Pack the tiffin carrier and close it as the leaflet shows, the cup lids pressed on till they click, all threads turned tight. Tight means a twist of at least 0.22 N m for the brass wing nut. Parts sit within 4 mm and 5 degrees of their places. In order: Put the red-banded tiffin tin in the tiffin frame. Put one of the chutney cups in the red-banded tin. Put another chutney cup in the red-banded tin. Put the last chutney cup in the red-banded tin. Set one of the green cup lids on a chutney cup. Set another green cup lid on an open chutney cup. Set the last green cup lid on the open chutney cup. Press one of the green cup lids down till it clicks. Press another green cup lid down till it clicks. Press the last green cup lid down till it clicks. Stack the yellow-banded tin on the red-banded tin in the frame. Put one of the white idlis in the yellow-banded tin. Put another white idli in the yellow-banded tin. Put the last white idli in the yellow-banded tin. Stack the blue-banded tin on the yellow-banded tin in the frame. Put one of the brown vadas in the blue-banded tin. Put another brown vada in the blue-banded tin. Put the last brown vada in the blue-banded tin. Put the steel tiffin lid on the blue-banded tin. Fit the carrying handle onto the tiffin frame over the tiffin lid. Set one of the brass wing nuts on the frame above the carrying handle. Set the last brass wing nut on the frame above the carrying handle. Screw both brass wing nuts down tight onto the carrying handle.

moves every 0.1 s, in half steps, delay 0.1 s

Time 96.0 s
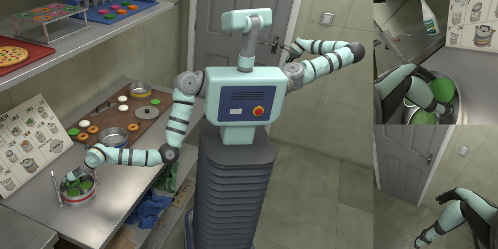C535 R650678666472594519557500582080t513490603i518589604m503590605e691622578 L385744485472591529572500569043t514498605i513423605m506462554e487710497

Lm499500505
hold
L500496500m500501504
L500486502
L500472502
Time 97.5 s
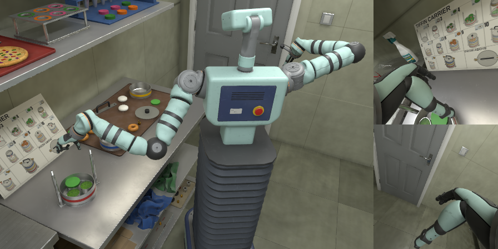C535 R650678665472594520557500582080t513490603i518589604m503590605e691622578 L380712504494597522596500527049t513503605i513419605m506464563e474694488

L482514604482556501500
L484518604482556503500e461506535
L484520604480554506500e461508541
L484520602479552510500e461506543
L482518602479548512500
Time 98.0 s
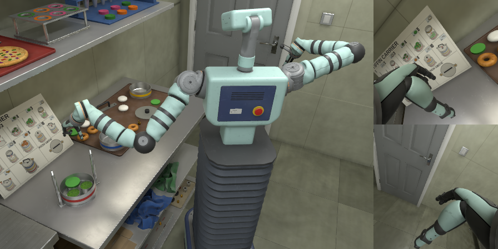C535 R650678666472594519557500582080t513490603i518589604m503590605e691622578 L375716532501600505597501474049t513503605i513419605m506464563e462694496

L478518602479546512500
L474514600479544514500
L470512599481542516500
L466514595483540515500
L461520589483538515500
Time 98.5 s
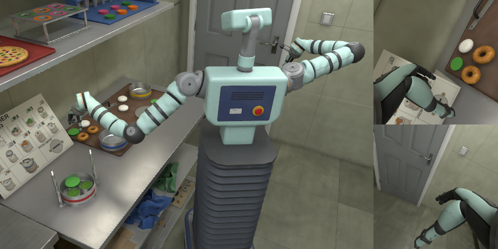C535 R650678666472594519557500582080t513490603i518589604m503590605e691622578 L368722560486598486576501435049t513503605i513419605m506464563e450693511

L461534583487536515500
L462548573491534515500
L467552559493528515500
L475550544495522510500
L484536529496516506500
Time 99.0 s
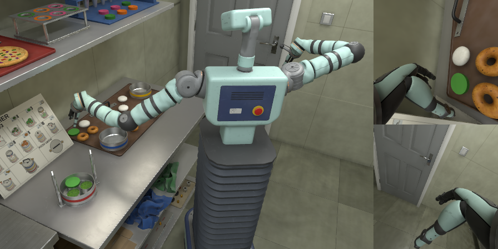C535 R650678666472594519557500582080t513490603i518589604m503590605e691622578 L356733582468593481550500413049t513503605i513419605m506464563e441691530

L491520515498508504500
L498508504
L502500500502500502500
hold
hold
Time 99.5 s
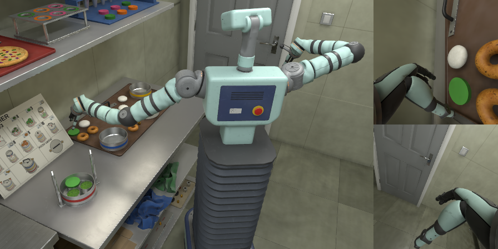C535 R650678666472594519557500582080t513490603i518589604m503590605e691622578 L354739586463591482543500410049t513503605i513419605m506464563e441691536

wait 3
L504496498
hold
L502496498
hold
hold
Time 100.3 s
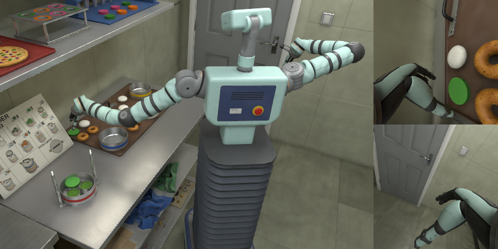C535 R650678666472594519557500582080t513490603i518589604m503590605e691622578 L354739586463591482543500410049t513503605i513419605m506464563e441692536

L500504500500502500500
L502516498
L502530498
L502538498
L502536500
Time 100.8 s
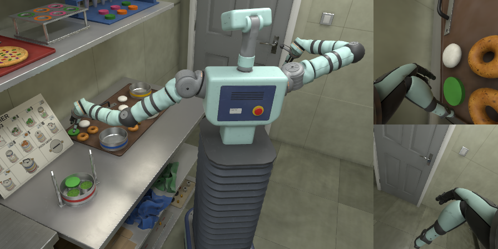C535 R650678666472594519557500582080t513490603i518589604m503590605e691622578 L354745586463591483542500409049t513503605i513419605m506464563e441692538

L502530500
L502520498
L502510498
L500502498
hold
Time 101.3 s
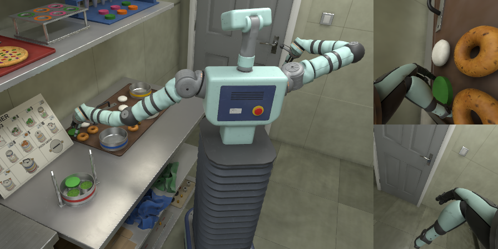C535 R650678666472594519557500582080t513490603i518589604m503590605e691622578 L354752586463591483542500409049t513503605i513419605m506464563e442694541

hold
Lt500498500i500502500
Lt500495500i500505500
hold
Lt500496500i500504500
Lt500496500i500504500
Lt500496500i500504500
Lt500496500i500504500
Lt500496500i500504500
Lt500498500i500502500
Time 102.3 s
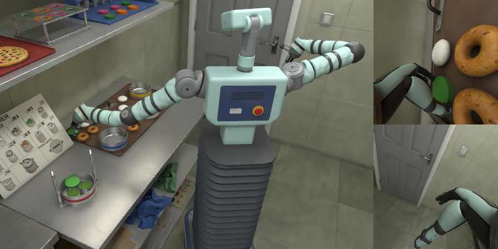C535 R650678666472594519557500582080t513490603i518589604m503590605e691622578 L354752586463591483542500409039t513497605i513426605m506464563e442693542

Lt500494500i500506500m500500498
Lt501490500i501510500m500500497
Li501511500
Lt501488500i501512500m500500497
Li501512499m500500497
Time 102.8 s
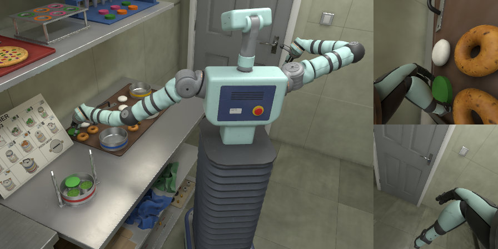C535 R650678666472594519557500582080t513490603i518589604m503590605e691622578 L354752586463591483542500409036t512495604i513428605m506464560e442693542

hold
Lm500500497
hold
L502496500
L502486498m500500498
L502470498
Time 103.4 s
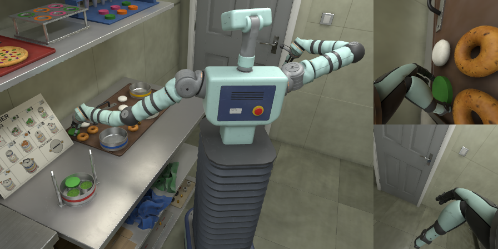C535 R650678666472594519557500582080t513490603i518589604m503590605e691622578 L354751586463591483542500409036t513495605i513429605m506464556e442693542

L504444498500498500500
L508422495500494500500i500510500m500499498e499494466
L523410486500488500500e506498449
L538408471500484500500e511500435
L548420450500478500500
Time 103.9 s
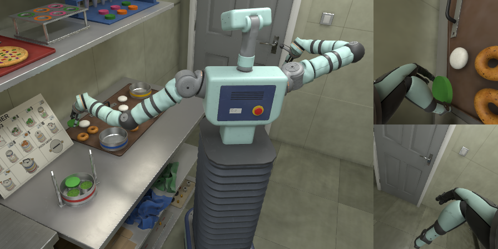C535 R649678666472594519557500582080t513490603i518589604m503590605e691622578 L357733584464591480548500412037t513495605i512428605m506463553e442693532

L549436430500476498500
L543454414502474498500
L534466403500470500500
L526474398500468498500
L520480396500468498500
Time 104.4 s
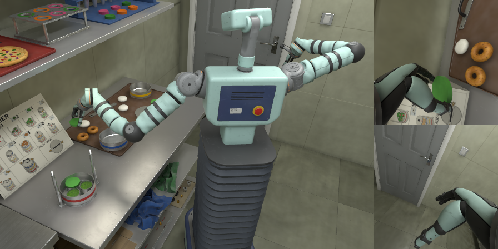C535 R650678666472594519557500582080t513490603i518589604m503590605e691622578 L369719562470591472569500427037t513495605i512428605m506463553e450693512

L517484392498470500500e538506451
L517488392498470500500
L519490392500472498500
L519488392500474498500
L519488392498476500500
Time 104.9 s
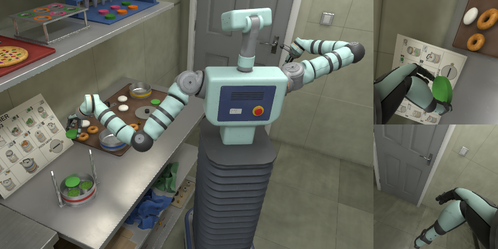C535 R650678666472594519557500582080t513490603i518589604m503590605e691622578 L374715532479591465586500449037t513495605i512428605m506463553e460694497

L522488394498478500500
L524486396500478498500
L524486396500480498500
L524490396498482500500
L526494398498482500500e544494472
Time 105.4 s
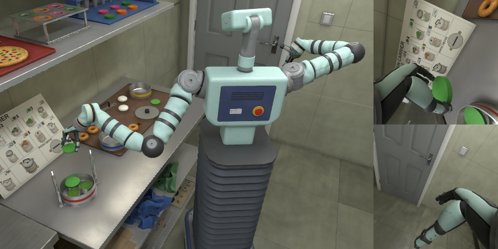C535 R650678666472594519557500582080t513490603i518589604m503590605e691622578 L381712502487592462595500468037t513495605i512428605m506463553e472691485

L526504400500482500500e543500481
L524520404500484500500
L520548420498488500500
L513572441498492500500
L509578459
